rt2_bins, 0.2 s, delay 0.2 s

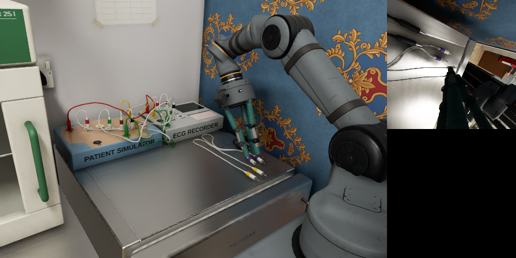R 428 -203 56, -52 0 -85, -42 -87 26, 20. Camera -55 392 451, 72 -56 -41, -60 -80 5

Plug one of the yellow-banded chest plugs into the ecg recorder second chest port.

0 128 128 128 128 128 128 215
